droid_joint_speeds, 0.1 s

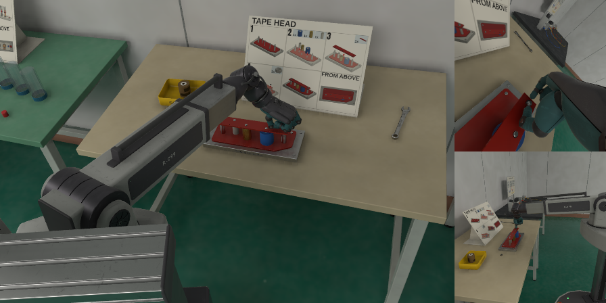R joints 34 81 118 -36 -70 76, 531 -439 82, -1 1 -100, -19 -98 -1, 5, tips 18 30 105, 19 65 105, 7 34 77, -8 29 69, -18 31 61. Torso joints 693. Base. Camera -508 -346 1058, 70 6 -71, -1 -100 -10

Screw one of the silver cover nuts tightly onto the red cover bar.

[0.07, -0.02, -0.044, 0.15, 0.42, -0.70, 0.94, 0.000, 0.000, 0.000, 0.000, 0.000, 0.000, 0.000, 0.001, 0.013, 0.000, 0.000, 0.000, 0.000, 0.011, 0.051, 0.000, 0.000, 0.000, 0.00]
